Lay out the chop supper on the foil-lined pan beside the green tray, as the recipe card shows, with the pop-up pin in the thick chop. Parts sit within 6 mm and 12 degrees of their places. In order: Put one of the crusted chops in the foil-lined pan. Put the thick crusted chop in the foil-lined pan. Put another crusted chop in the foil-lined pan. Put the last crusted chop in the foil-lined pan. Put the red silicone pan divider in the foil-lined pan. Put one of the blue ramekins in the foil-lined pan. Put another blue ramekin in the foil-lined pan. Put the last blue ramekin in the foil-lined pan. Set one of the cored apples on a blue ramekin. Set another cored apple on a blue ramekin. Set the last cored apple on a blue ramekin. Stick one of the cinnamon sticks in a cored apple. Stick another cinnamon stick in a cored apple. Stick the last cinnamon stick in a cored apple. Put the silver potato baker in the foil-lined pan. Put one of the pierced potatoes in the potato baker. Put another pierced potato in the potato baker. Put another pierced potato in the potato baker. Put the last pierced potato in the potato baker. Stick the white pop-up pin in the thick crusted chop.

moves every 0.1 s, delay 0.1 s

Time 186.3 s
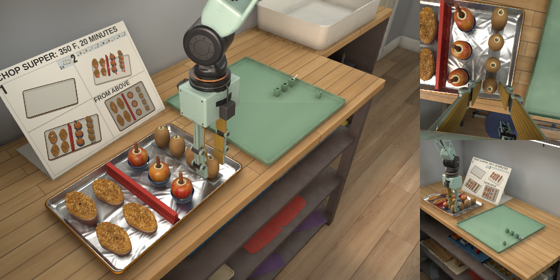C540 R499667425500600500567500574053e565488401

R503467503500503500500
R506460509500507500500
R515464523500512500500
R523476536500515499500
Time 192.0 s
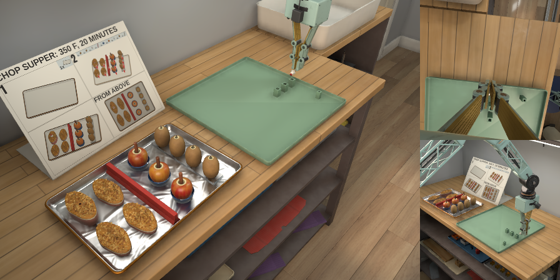C540 R575663546499600501569501428002e616497472

R456498505
R457514505
R468518503
R483517502
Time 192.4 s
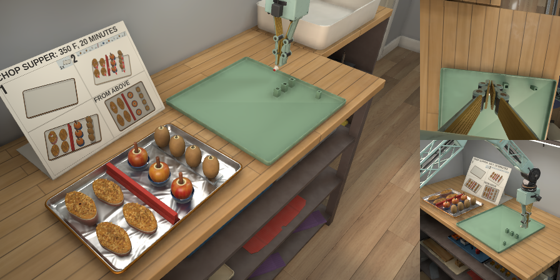C540 R560662548502600499569498428002e608501471

R493515501
R499509500
hold
hold
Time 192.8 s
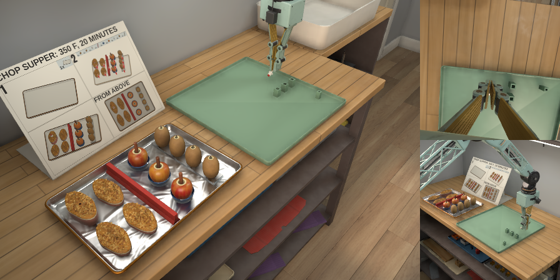C540 R557667548500600500569500428002e605505473

hold
R500507500
R500513500
R500516500
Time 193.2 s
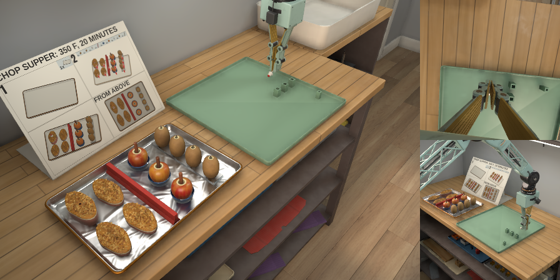C540 R557668548500600500569500428002e605505473

R500512500
R500506500
hold
hold
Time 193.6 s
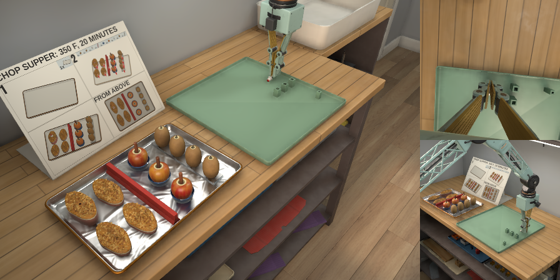C540 R557672548500600500569500428002e604508475

R500500500500500500524
hold
hold
hold
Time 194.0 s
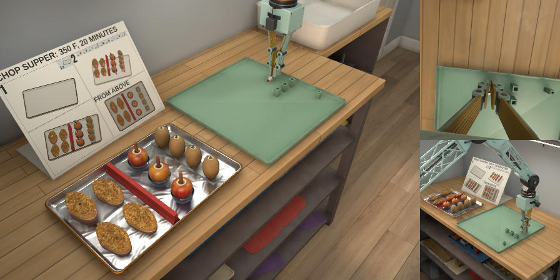C540 R557672548500600500569500428012e604508474

hold
hold
hold
R500495499501500499500
R499490499503500497500
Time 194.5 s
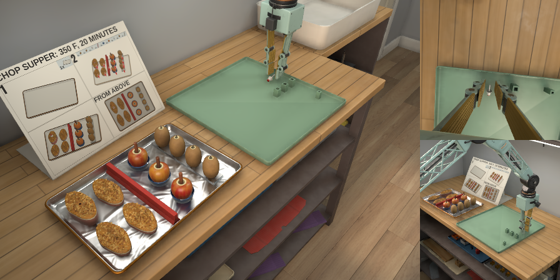C540 R557672548500600500569500428030e604508475

R498489497506500493500
R497493497510500489500
R496495496512500487500
R495493496514500486500
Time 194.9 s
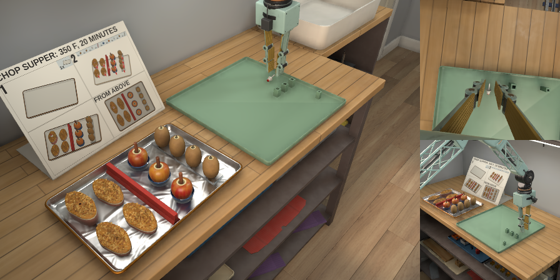C540 R556669547510599509569500428030e600505470

R495494496514500485500
R495494496514500484500
R495495496515500484500
R495495496515500484500
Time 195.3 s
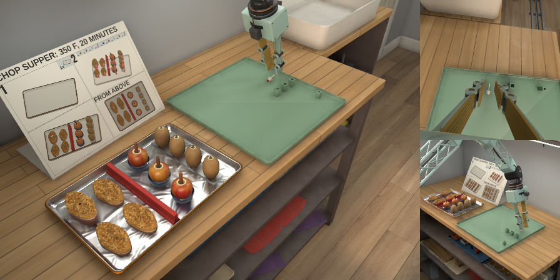C540 R555666546528592526569500428030e589505461

R495494496515500485500
R496495497515500485500
R496496497514500485500
R496497498513499486500
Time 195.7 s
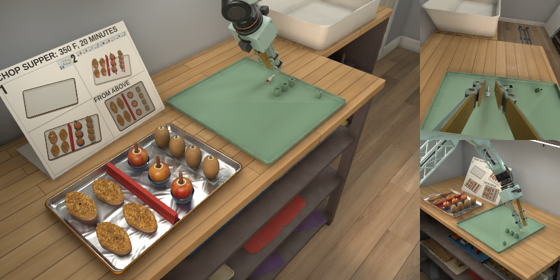C540 R553664544544579542569500428030e576510454

R497496498512500487500
R497497498510500490500
R497498499507500493500
R500499499505500495500
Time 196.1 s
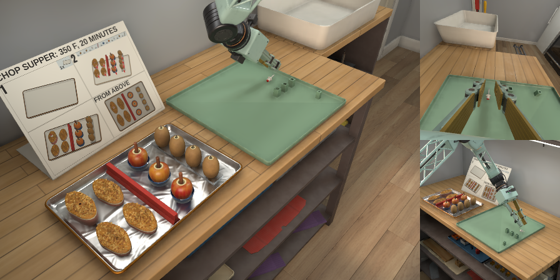C540 R551663543555565552569500428030e566518450

R500499500503500497500
hold
R500500500
hold
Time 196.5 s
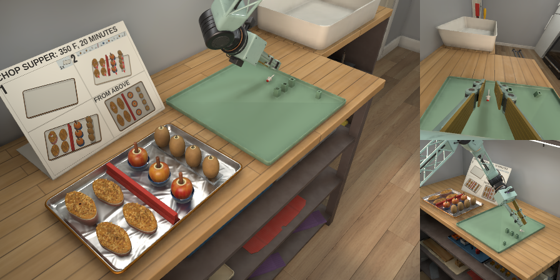C540 R551662543557562555569500428030e564521449

hold
R500510500
R500519500
R500524501
R500520500
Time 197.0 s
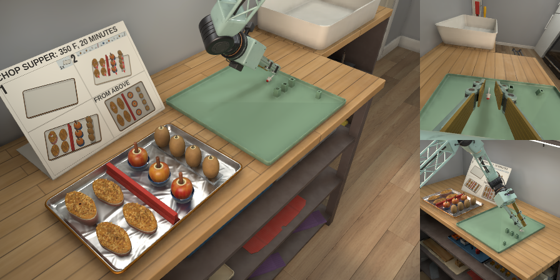C540 R551668543557562554569500428030e563523450

R500516500
R500513500500500500500
R500506500
hold
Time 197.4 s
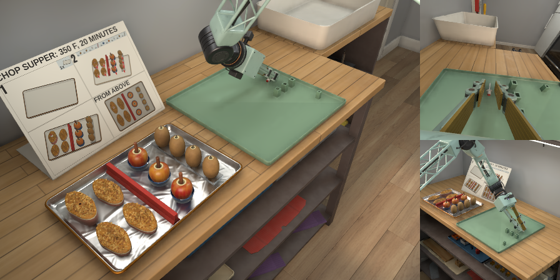C540 R552674543558561554569500427030e560529452

hold
hold
hold
R500500500500500500481
hold
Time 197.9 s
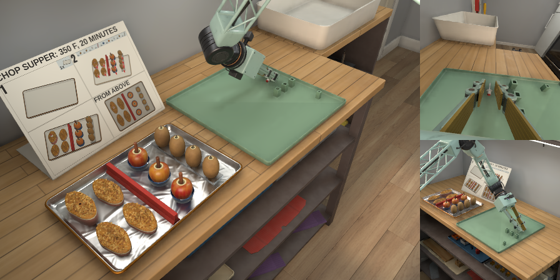C540 R551674543557561554569500428030e560529452

hold
hold
hold
R500494500
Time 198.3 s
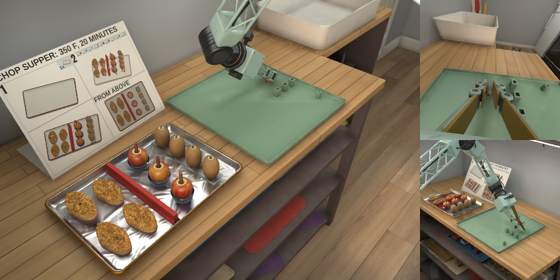C540 R551674543557561554569500428016e560529452

R500485500500500500494
R503480498494497500500
R509481495484492500500
R515485492476488501500
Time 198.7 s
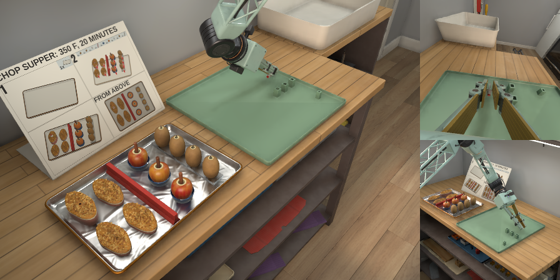C540 R552668542556564553571496430016e562525451

R517488490472487502500
R517491489471487501500
R517493490472487501500
R517494490473488501500
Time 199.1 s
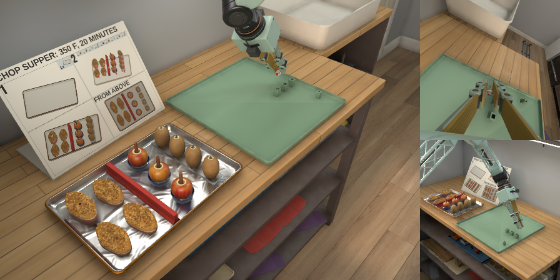C540 R559664538547580537584474451016e575509452

R517495490473488501500
R516495491473487500500
R517496491473487500500
R517497490472487500500
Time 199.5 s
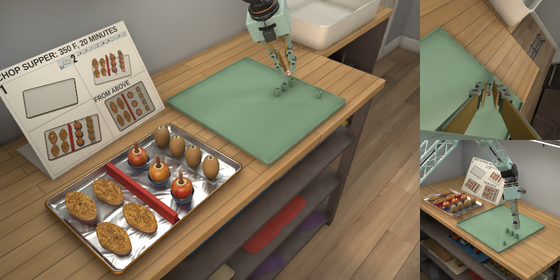C540 R565661534541590515590462480016e586504457

R518498489471486500500
R519498489469485500500
R519499488469485500500
R519500489468485499500
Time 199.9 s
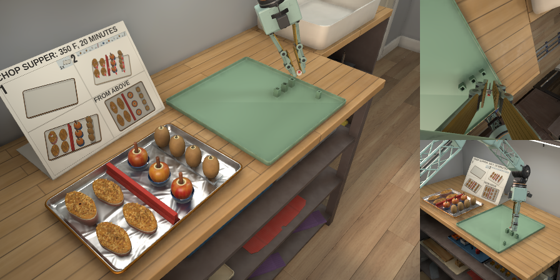C540 R573660530540591488591462516016e593507466

R519501488468485499500
R518502487468485498500
R518503486469484498500
R517504487470484498500
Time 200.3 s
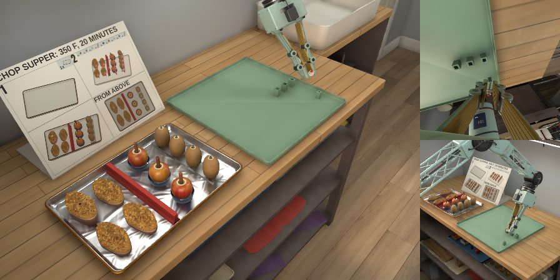C540 R580659524546580461584476549016e595520478

R515506489473486498500
R512508491477489498500
R508511493482492498500
R504512496490495498500
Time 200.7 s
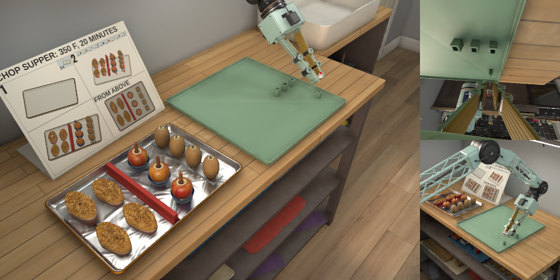C540 R585662520555564446572497569016e592536486

R501511499496498499500
hold
hold
hold
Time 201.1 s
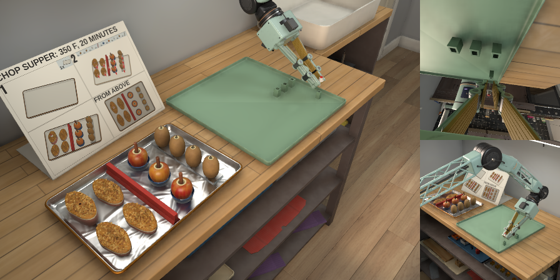C540 R586665520557559443570500571016e590545488

hold
hold
R500504500
R500507501
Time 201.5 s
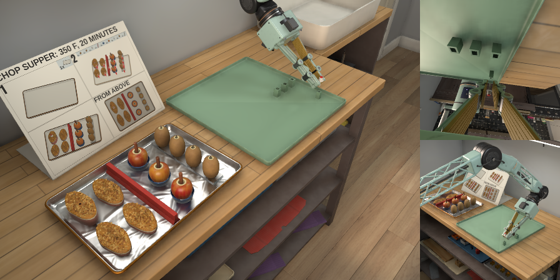C540 R586665520557560443570500571016e590544488

R500509501
R500509501
R500511500
R500513500
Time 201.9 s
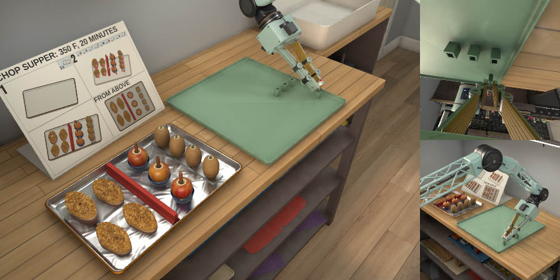C540 R586669520557559443571500571016e590547489

R500513500
R500515500
R501512499
hold
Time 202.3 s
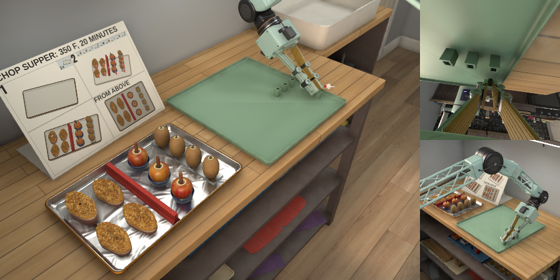C540 R586672520557559443571500571013e589551490

hold
R501504499501500501518
hold
hold
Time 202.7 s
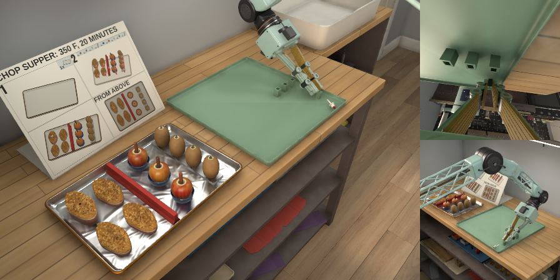C540 R586672520557559443571500571013e589551490

hold
hold
hold
R500496500
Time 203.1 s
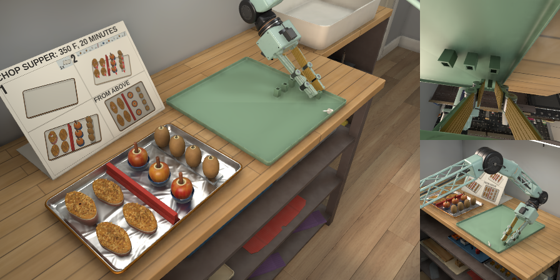C540 R586673520557560443571500571032e589551490

R500488500
R500480500
R500475501
R500477500
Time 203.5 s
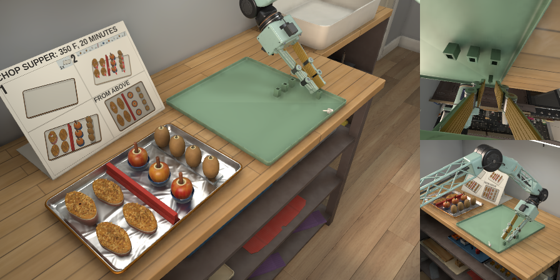C540 R586668520557560444570500571032e590547489

R500482500
R500490500
hold
hold
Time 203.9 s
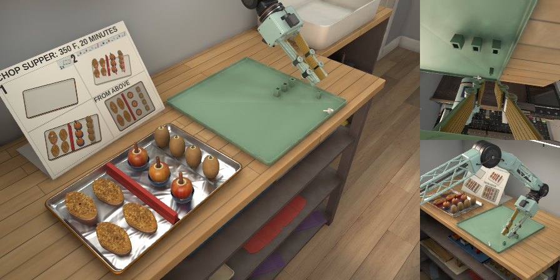C540 R586661520557560444570500571032e591542488

hold
hold
R500500499500500500482
R500500498500498502500
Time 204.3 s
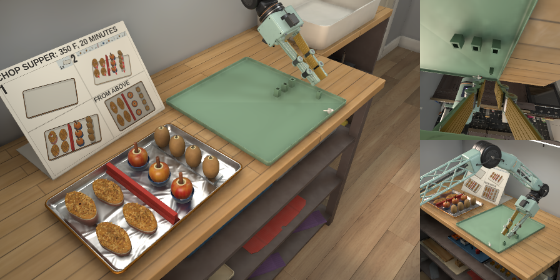C540 R586661520557560443571500571032e591542488

R499499496499496505500
R499498492499493508500
R499499490499490511500
R499498487498488513500
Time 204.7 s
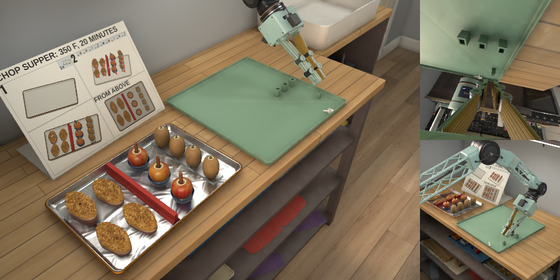C540 R586661518556563447565507576014e591538486

R499498488498488515500
R499497488499488515500
R500497488499488515500
R499497487499488515500
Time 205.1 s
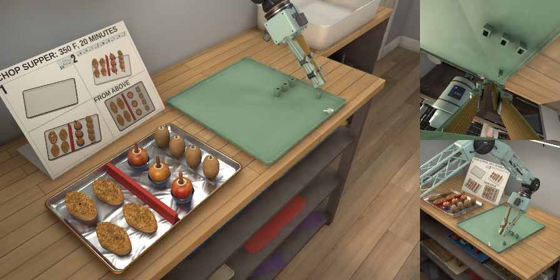C540 R586661513551573454548520586014e593524479

R499498488498489515500
R499497488498489515500
R500498489498488516500
R500498488498488515500
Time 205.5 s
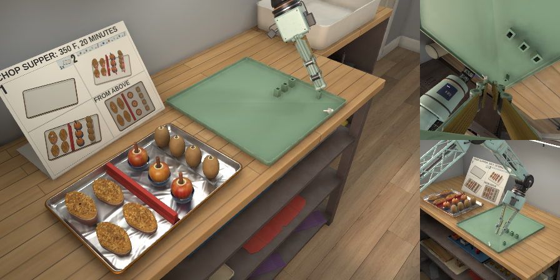C540 R585660507543581460527530591014e597511472

R500498488498489515500
R500500488498489515500
R501500487498488515500
R500500488498488515500
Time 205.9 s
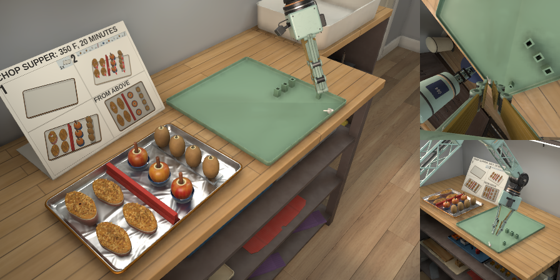C540 R586660502532588465503536593014e603500467

R500501489498489515500
R501503490498489515500
R500505491498490514500
R501505494498491511500
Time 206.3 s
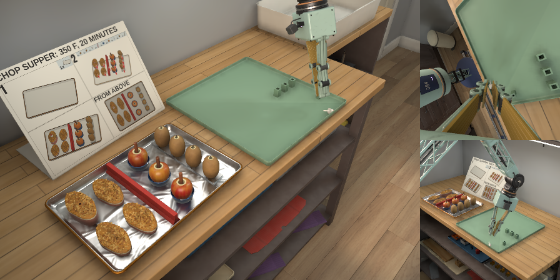C540 R585661498519592467480537591014e609492463

R501505497498493509500
R500508499
R500509500499499502500
R500507500
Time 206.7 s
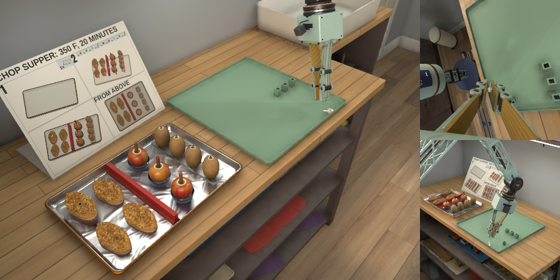C540 R586664496513593466469536588014e612491463

hold
hold
hold
hold
R501506498500502500500
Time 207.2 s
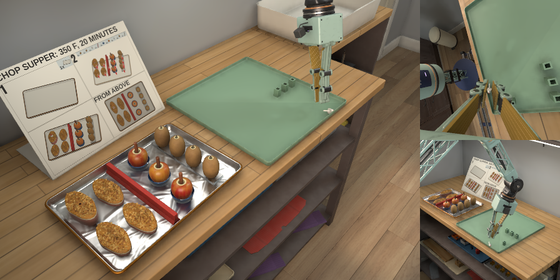C540 R586665496513593466468536588014e612492464

R502513496500504500500
R503517494
R502515495
R501512496
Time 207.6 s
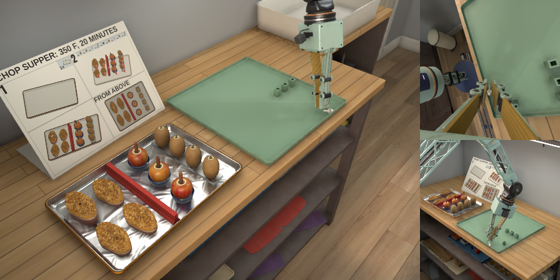C540 R587670495512593465472536589014e611494466

R501509497
R501505498
hold
hold
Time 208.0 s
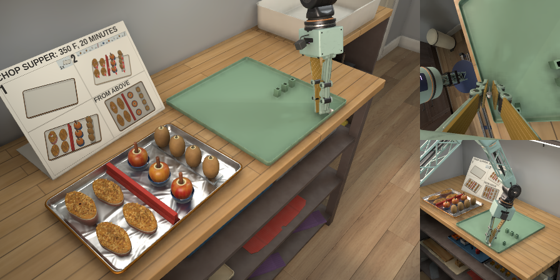C540 R587673493511593466471536589013e610496467

R500500499500495502500
R501500499499491504500
R501500499499492503500
hold
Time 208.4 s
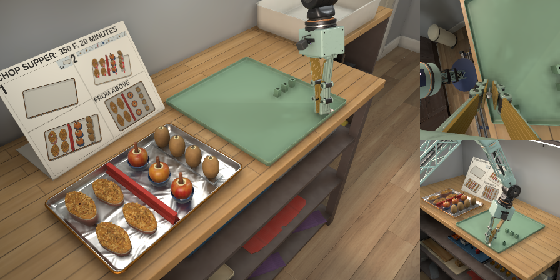C540 R587673493511593466463536586014e611495467

hold
R500499500500500500486
hold
hold
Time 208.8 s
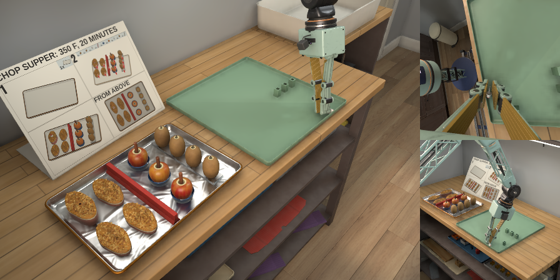C540 R587673493511593466462536585009e611495467

hold
hold
hold
R500499500
R500492500501499501500
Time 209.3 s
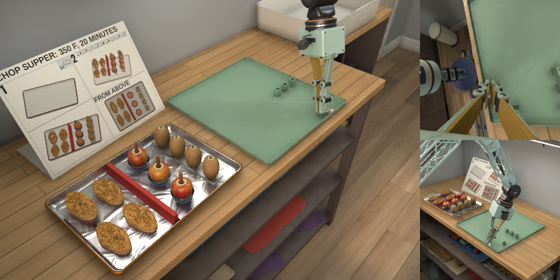C540 R587673493511593466462536585002e611495467

R498484500502498501500
R491478504506494503500
R483478510509490505500
R476483515511487506500
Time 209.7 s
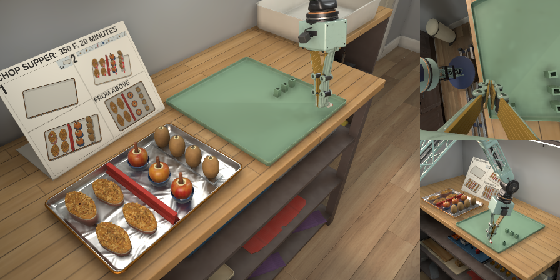C540 R585667494510595472456529585002e612490463

R472490518512486507500
R470496519512486508500
R472500518512487508500
R477505515511490507500
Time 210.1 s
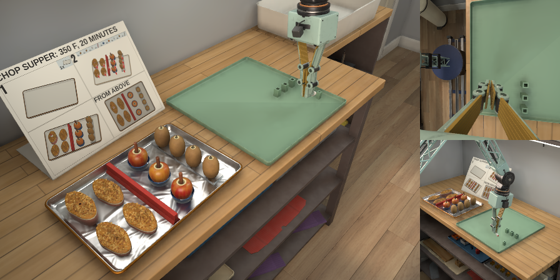C540 R574663502505599488438512577002e610484455

R484509511509492506500
R491511506506495504500
R497511501
R500508499501500501500
